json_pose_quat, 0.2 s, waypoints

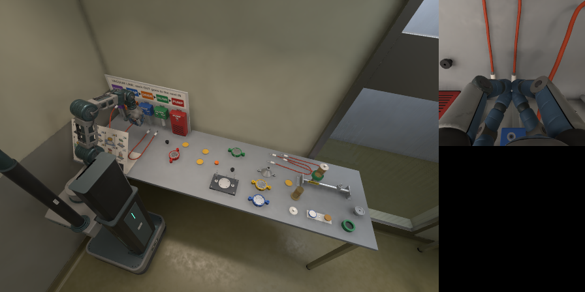R 19 -560 172, 0 -11 -99, 72 -69 8, 4, tips 0 -12 158, 12 0 159, 0 12 159, -11 0 159. Base. Camera -811 338 1183, 15 -65 -75, -96 -29 6
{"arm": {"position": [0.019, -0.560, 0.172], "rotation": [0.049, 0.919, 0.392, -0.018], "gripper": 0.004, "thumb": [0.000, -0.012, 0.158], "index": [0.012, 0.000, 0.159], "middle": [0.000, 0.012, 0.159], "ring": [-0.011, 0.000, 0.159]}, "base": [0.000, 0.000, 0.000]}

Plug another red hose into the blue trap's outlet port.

{"arm": {"position": [0.017, -0.564, 0.149], "rotation": [0.050, 0.921, 0.387, 0.007], "gripper": 0.037, "thumb": [0.000, -0.032, 0.157], "index": [0.032, 0.000, 0.158], "middle": [0.000, 0.032, 0.157], "ring": [-0.031, 0.000, 0.158]}}
